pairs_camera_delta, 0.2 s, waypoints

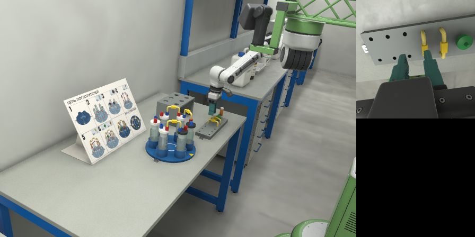R 192 -36 1711, -10 90 42, 44 -34 83, 28. Base. Camera 1583, 10 -90 -42

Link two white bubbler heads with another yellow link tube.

position x=+12 y=+18 z=+20 rotation rx=+0.2 ry=+1.6 rz=+0.5 | base forward=+0 left=+0 turn_left=+0.0
